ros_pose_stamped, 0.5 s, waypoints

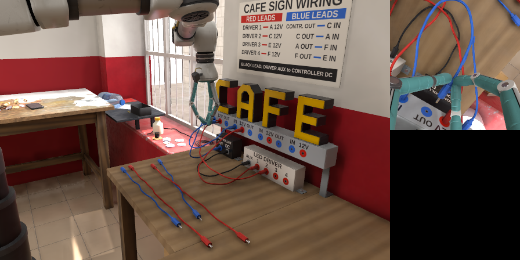R 657 -5 145, 5 0 -100, -4 100 0, 2, tips 0 -12 198, 2 2 198, -5 5 198. Base. Camera 54 -809 433, 54 78 -30, 82 -57 0
pose: {position: {x: 0.6573, y: -0.0048, z: 0.1450}, orientation: {x: -0.018, y: 1.000, z: -0.001, w: 0.024}}
gripper: {position: 0.0017}
thumb: {thumb_x: 0.0000, thumb_y: -0.0118, thumb_z: 0.1984}
index: {index_x: 0.0025, index_y: 0.0019, index_z: 0.1983}
middle: {middle_x: -0.0049, middle_y: 0.0046, middle_z: 0.1976}
base: {forward: 0.0000, left: 0.0000, turn_left: 0.000}

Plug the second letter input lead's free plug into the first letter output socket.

pose: {position: {x: 0.6744, y: -0.0063, z: 0.1380}, orientation: {x: -0.011, y: 1.000, z: -0.002, w: 0.027}}
gripper: {position: 0.0025}
thumb: {thumb_x: 0.0000, thumb_y: 0.0005, thumb_z: 0.1943}
index: {index_x: -0.0116, index_y: -0.0072, index_z: 0.1912}
middle: {middle_x: 0.0075, middle_y: -0.0043, middle_z: 0.1915}
base: {forward: 0.0001, left: 0.0000, turn_left: 0.000}
